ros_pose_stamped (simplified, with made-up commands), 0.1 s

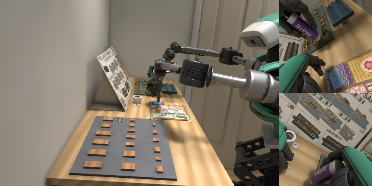R 670 -215 112, -3 2 -100, 97 26 -2, 24, tips 15 25 125, 24 65 125, 6 64 125, -10 43 56, -22 42 51. L 616 -84 46, 0 2 -100, -56 83 1, 84, tips 15 7 124, 20 -103 125, 5 -80 123, -10 -40 66, -21 -39 60. Base. Camera 220 1129 440, 36 -89 -28, -92 -39 6
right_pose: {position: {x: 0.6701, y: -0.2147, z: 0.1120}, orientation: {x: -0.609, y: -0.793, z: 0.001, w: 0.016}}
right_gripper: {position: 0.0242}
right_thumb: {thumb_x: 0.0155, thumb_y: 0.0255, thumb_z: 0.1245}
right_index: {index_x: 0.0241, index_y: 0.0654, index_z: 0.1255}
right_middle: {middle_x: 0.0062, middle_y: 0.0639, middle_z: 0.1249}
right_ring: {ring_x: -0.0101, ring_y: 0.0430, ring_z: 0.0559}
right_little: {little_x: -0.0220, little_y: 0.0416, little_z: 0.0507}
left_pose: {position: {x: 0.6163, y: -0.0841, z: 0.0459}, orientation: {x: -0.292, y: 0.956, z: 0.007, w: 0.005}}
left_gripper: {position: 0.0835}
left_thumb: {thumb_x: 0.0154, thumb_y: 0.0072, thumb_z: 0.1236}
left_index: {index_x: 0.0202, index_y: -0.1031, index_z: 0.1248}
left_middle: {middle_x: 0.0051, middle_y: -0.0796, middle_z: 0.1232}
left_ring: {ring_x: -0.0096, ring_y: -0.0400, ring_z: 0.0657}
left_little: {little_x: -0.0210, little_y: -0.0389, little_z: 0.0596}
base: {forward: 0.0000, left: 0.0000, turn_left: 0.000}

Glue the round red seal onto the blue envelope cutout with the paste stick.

right_pose: {position: {x: 0.6701, y: -0.2147, z: 0.1123}, orientation: {x: -0.609, y: -0.793, z: 0.001, w: 0.016}}
right_gripper: {position: 0.0096}
right_thumb: {thumb_x: 0.0169, thumb_y: 0.0355, thumb_z: 0.1225}
right_index: {index_x: 0.0229, index_y: 0.0583, index_z: 0.1234}
right_middle: {middle_x: 0.0062, middle_y: 0.0608, middle_z: 0.1238}
right_ring: {ring_x: -0.0103, ring_y: 0.0434, ring_z: 0.0562}
right_little: {little_x: -0.0218, little_y: 0.0419, little_z: 0.0514}
left_pose: {position: {x: 0.6162, y: -0.0841, z: 0.0460}, orientation: {x: -0.292, y: 0.956, z: 0.007, w: 0.005}}
left_gripper: {position: 0.0960}
left_thumb: {thumb_x: 0.0160, thumb_y: 0.0111, thumb_z: 0.1233}
left_index: {index_x: 0.0235, index_y: -0.1056, index_z: 0.1248}
left_middle: {middle_x: 0.0061, middle_y: -0.1040, middle_z: 0.1248}
left_ring: {ring_x: -0.0097, ring_y: -0.0399, ring_z: 0.0657}
left_little: {little_x: -0.0207, little_y: -0.0390, little_z: 0.0597}
